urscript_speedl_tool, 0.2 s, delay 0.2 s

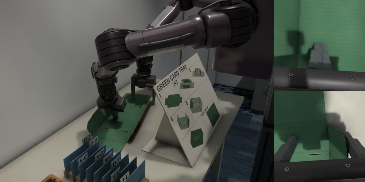R 28 588 1170, 0 100 0, 96 0 -27, 90. L -97 596 1019, 11 90 41, 96 1 -29, 0. Base. Camera 614, 0 42 91, 100 1 0

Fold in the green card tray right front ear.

speedl(in_tool([-0.053, -0.078, 0.000, 0.00, 0.00, 0.00]), a=5) # right
rq_move(47) # right
speedl(in_tool([0.000, 0.000, 0.000, 0.00, 0.00, 0.00]), a=5) # left
rq_move(252) # left
set_base([0.000, 0.000, 0.00])
